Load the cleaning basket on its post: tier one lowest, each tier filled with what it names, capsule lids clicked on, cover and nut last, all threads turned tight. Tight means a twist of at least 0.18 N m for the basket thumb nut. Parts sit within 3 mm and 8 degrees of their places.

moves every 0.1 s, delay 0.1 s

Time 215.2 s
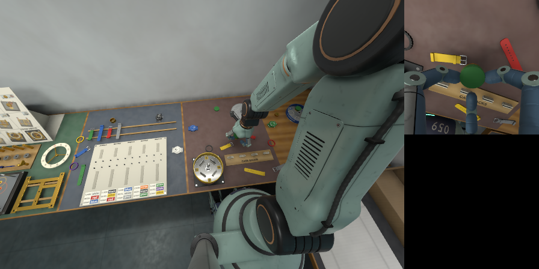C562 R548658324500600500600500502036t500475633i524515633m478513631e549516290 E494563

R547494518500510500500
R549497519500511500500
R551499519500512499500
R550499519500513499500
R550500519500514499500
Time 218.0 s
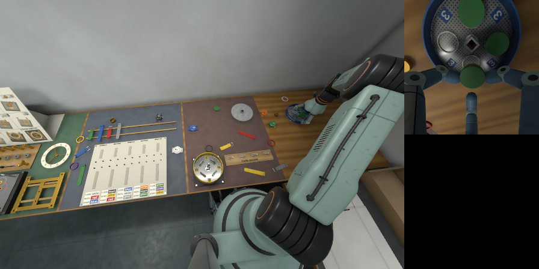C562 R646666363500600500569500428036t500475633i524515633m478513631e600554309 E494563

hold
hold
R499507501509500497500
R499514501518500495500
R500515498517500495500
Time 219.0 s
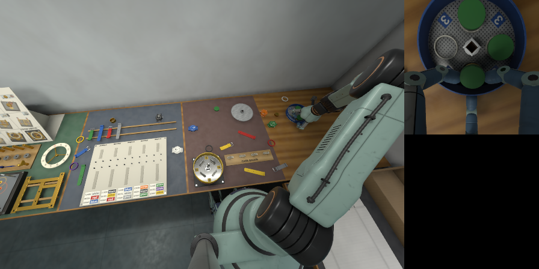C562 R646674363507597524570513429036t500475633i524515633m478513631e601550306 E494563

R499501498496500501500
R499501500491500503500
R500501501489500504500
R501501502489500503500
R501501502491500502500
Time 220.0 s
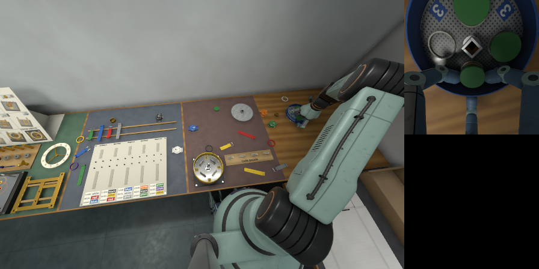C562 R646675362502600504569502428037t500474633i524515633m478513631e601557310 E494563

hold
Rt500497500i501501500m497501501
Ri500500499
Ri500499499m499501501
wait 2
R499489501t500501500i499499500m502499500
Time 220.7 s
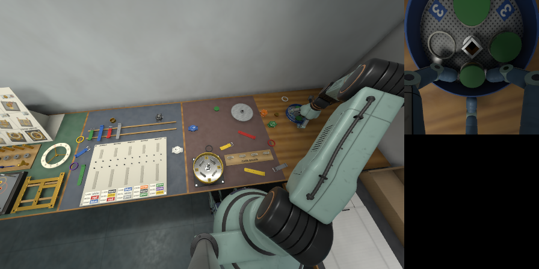C562 R646675362502600504569502428047t500468633i527516633m473516632e601557310 E494563

R496479501500499500500t500502499i497498499m503498499
R488477502499496500500t500501500i499499500m501499500
R478481504498493501500t500502499i498499499m502498499
R463486507498488501500t500499500m501499500
R451490510498483500500t500501500i497498499m502499499
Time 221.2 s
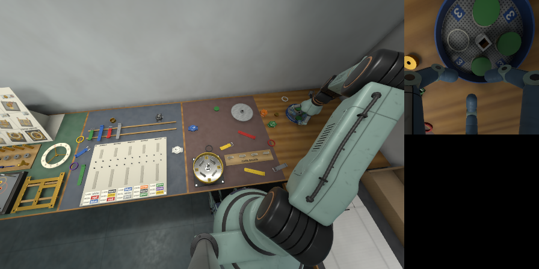C562 R641666363501600503573501432043t500470633i526515633m475515632e597550309 E494563

R443493511498479500500m502499499
R441496511498477501500i501500501m499501501
R441498511499475501500i502501501
R441498511500473500500
R441498511500472500500
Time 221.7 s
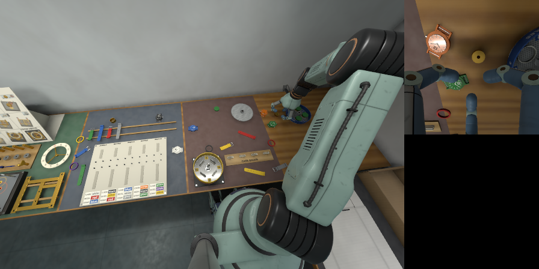C562 R611663369500600500594500465041t500471633i525514632m475514632e581542311 E494563

R441499511499472501500
R442499512499472501500
R441501511500472501500
R441503511500472500500
R441503511500472500500
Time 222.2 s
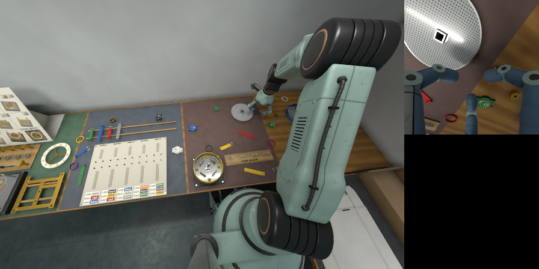C562 R579662374500600500598500518042t500471633i525514633m475515633e565539314 E494563

R441504511500473501500
R441504511500474501500
R442505511500476501500
R441506511500478501500
R443509510500480500500
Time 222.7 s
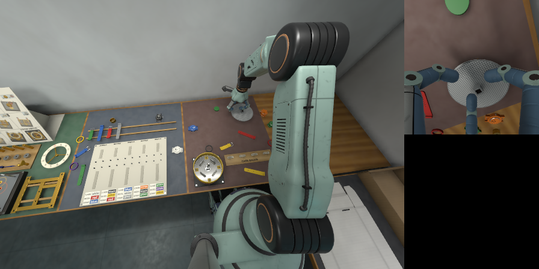C562 R547664380500600500577500563042t500471633i525514633m475515633e549542317 E494563

R447510510500483500500
R459511508501490501500
R473510505501496501500
R487506502
hold
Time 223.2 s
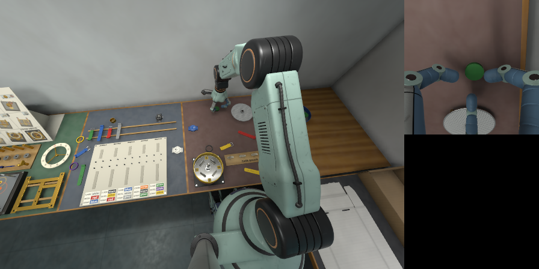C562 R523670385500600500559500581042t500471633i525514633m475515633e537550320 E494563

hold
R501500500
hold
hold
R503505502500509500500
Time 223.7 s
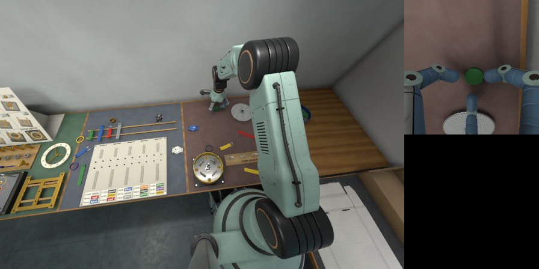C562 R522670385500600500559500581042t500471633i525514633m475515633e536551321 E494563

R505511503500518500500
R504515503500514500500
R501515501
R500512500
R500508500t500506500i495498500m504497500
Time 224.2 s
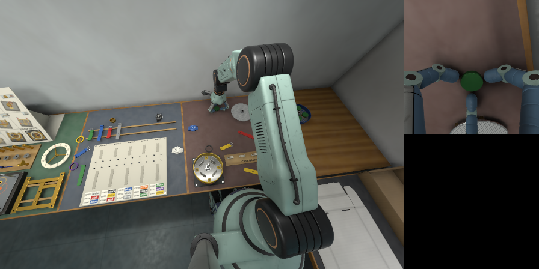C562 R523676386500600500572500569042t500471633i525514633m475515633e536555323 E494563

hold
Ri496498500m504498500
Rt500499500i499499500m501500500
Rt500500499i497498498m503499498
hold
Rt500502500m503498499
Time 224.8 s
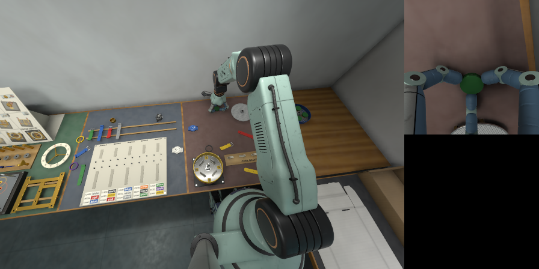C562 R523677386500600500572500569033t500476632i521512632m479512632e536556324 E494563

hold
hold
R500498500t500501500
R500492500
R500484500
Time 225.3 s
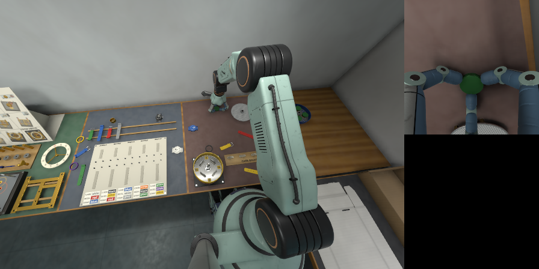C562 R523677386500600500572500569032t500476632i521512631m479512632e536556323 E494563

R500479499
R500480500i498499500
R500485500
R500492500
R500498500
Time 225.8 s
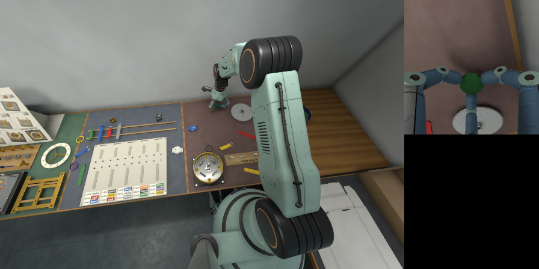C562 R523668386500600500572500569032t500476632i521512632m479512632e537550320 E494563

hold
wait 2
Rm502499499 B500502500
B500505500
B500508500
B500512500
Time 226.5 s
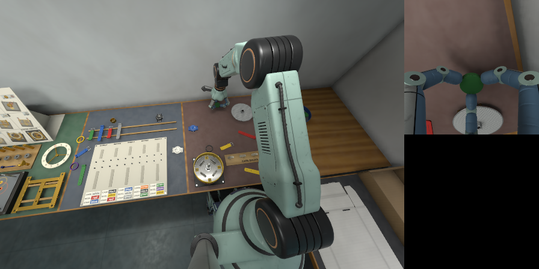C562 R523668386500600500572500569032t500476632i521512632m479512632e537550320 E494563

B500515500
B500519500
B500522500
B500525500
B500527500
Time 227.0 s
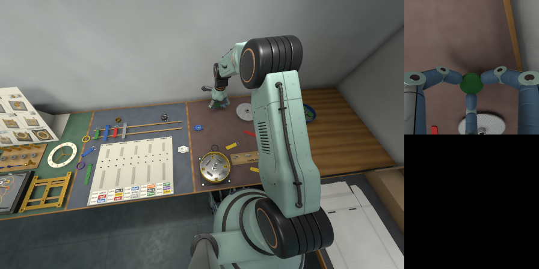C562 R523668386500600500572500569032t500476632i521512632m479512632e537550320 E494563

B500529500
B500532500
B499534500
B499535500
B500536500
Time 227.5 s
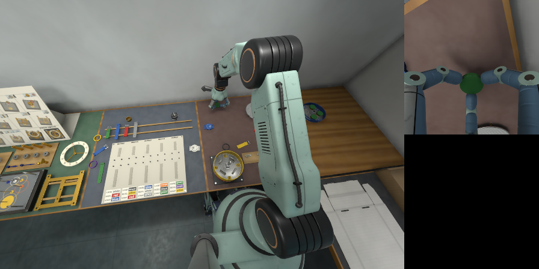C563 R523668386500600500572500569032t500476632i521512632m479512632e537550320 E494563

B501537500
B500539500
B500539500
B500539500
B500539500
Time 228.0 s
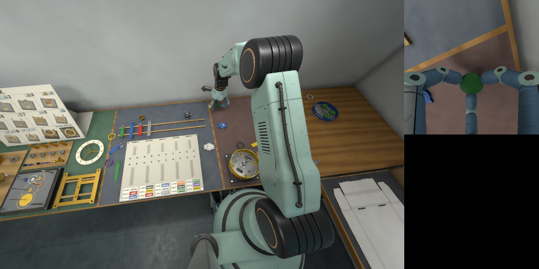C562 R523668386500600500572500569032t500476632i521512632m479512632e537550320 E494563

B500538499
B500538499
B500536500
B500534500
B500532500
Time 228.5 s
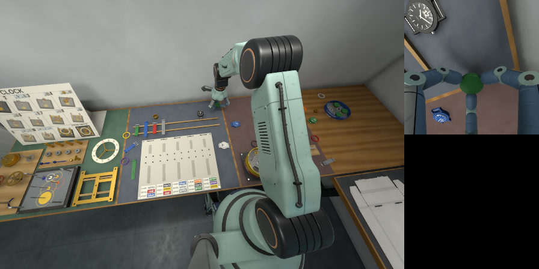C562 R523667386500600500572500569032t500476632i521512632m479512632e537550320 E494563

B500531500
B500529500
B500527500
B500524500
B500520500
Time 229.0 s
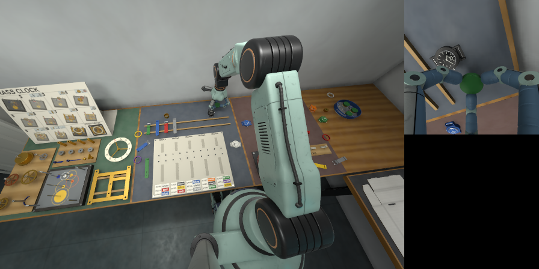C562 R523667386500600500572500569032t500476632i521512632m479512632e537550320 E494563

B500517500
Rm502500500 B500514500
B500511500
B500507500
Rm502499499 B500504500
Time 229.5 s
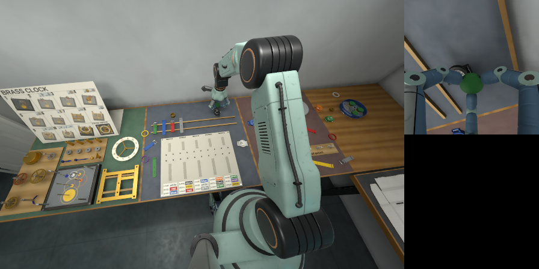C562 R523667386500600500572500569032t500476632i521512632m479512632e537549320 E494563

hold
hold
hold
R495496499500501500500
R488491497500502500500
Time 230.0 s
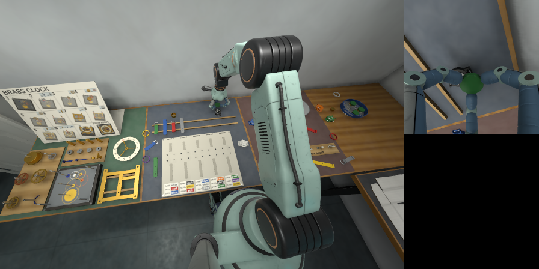C562 R523667386500600500572500569032t500476632i521512632m479512632e537550320 E494563

R476488495500505500500m502498499
R465487492500507500500
R457489490499509500500
R453491490499511501500
R452494490500512501500
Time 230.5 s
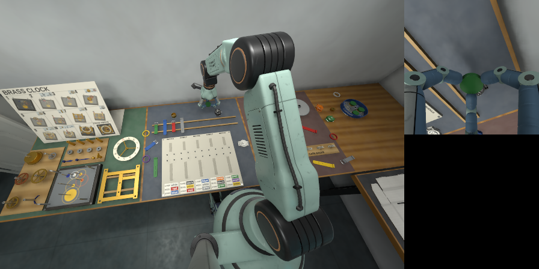C562 R506661382500600500580500560032t500476632i521512632m479512632e530547317 E494563

R451495489500513500500
R451498489500513500500
R451500490500512501500
R451502490500512501500
R452503489500512501500
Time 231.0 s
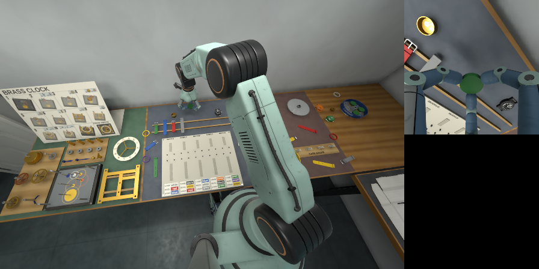C562 R480660376500600500592500539032t500476632i521512632m479512632e517549314 E494563

R453506489500510500500
R456509490500508500500
R467511493500506501500
R479511496
R490507498
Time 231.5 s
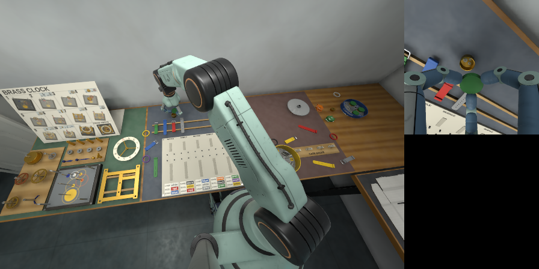C562 R458664371500600500597500524032t500476632i521512632m479512632e505558312 E494563

R497503499500500500500
R500500500
hold
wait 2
R498501502496500496500
R496503505492500492500m503499498
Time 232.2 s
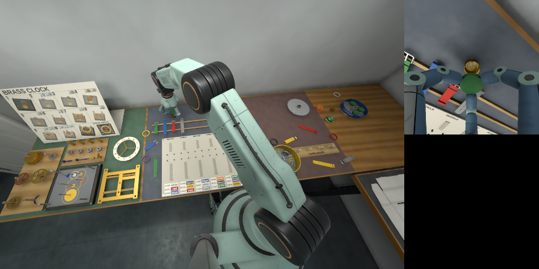C562 R456665371500600500597500524032t500476632i521512632m479512632e503560312 E494563

R495508506490500490500
R496512505490500490500
R498514502493500493500m502499499
R499514500497500497500
R500511499499500499500
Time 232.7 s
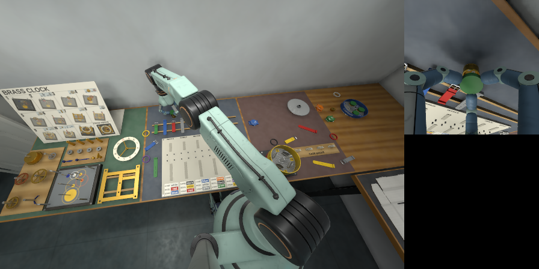C563 R455669373515598485596489525032t500476632i521512632m480512631e497589315 E494563

R500508500
R501504499
R503502497
R503501498503500502500
R502501499505500505500
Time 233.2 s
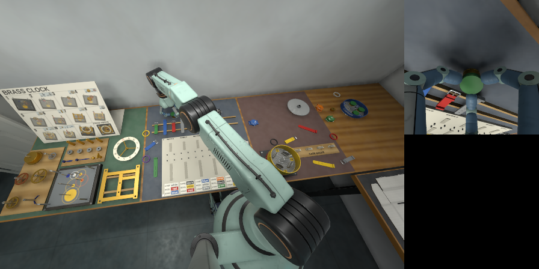C562 R455673372516597484596488525032t500476632i521512632m479512631e497592315 E494563

R501501498507500507500
R501502498509500508500
R501501499508500507500
R501500500505500505500
R500501500502500503500i499500500m501500500
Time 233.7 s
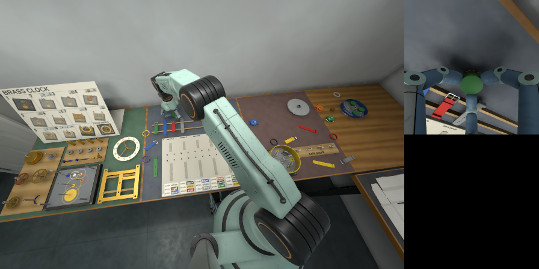C562 R456674372505600496597496524032t500476632i521512632m479512631e500571314 E494563

R500500500501500501500t500499500i501500500m499500500
R500500500t500497500i503502500m497501500
Rt500497500m497501500
Rm498501500
Rt500499500i501501500m499501500
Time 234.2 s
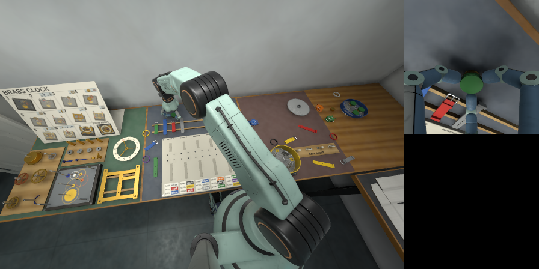C562 R456674372502600499597498524037t500473632i523513632m477513632e501568314 E494563

hold
hold
Rt500499501m499501501
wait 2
R500495500501500501500t500494503i509505508m491505508
R500491500501500502500t500488510i516509514m485509514
R501489500501500502500t500484513
R503489501
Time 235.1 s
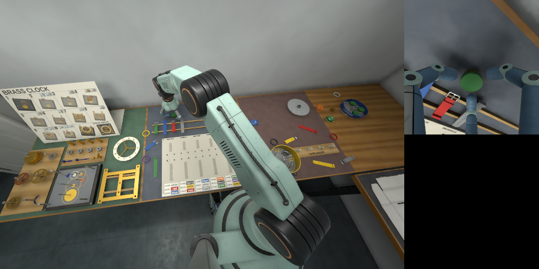C562 R456673372501600500597499524057t500466637i532519641m467519641e502566313 E494563

R505490502t500494504
R507492502
R511495502
R514497503
R515498504
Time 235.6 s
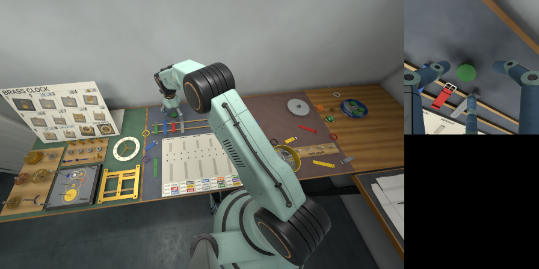C562 R459668372500600500597500524076t500454647i540523646m460523647e504561313 E494563

R516500504
R515501503
R511500502
R505502501
R501504501
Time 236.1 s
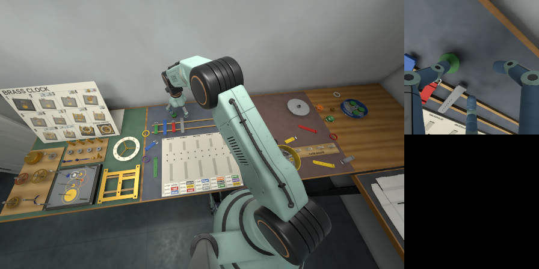C562 R467668374500600500597500524076t500454647i540523646m460523647e508558314 E494563

R500506501
R500507500
R500508500
R500511500
R501513500
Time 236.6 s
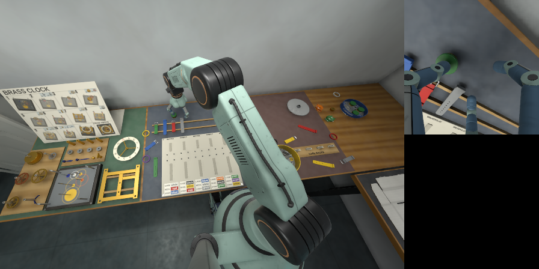C562 R466669375499600500597501524076t500454646i540523646m460523647e508559315 E494563

R501515500
R501518500
R501519500t500499502
R501519500
Rt500499503
